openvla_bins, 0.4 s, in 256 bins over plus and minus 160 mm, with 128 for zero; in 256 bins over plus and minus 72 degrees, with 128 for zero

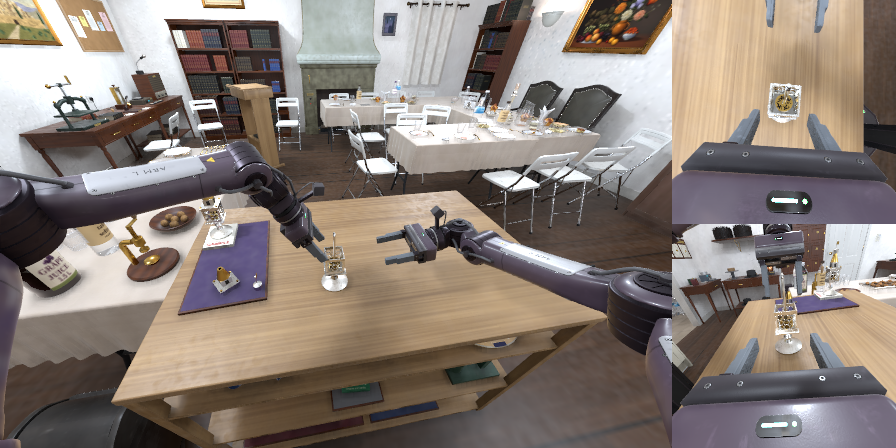R 136 71 623, -98 21 1, -12 -60 79, 74. L -40 60 593, 50 65 58, 14 60 -79, 69. Base. Camera 556, 0 -80 -61

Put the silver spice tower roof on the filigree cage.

128 128 128 128 128 128 172 57 123 119 128 112 116 166 128 128 128
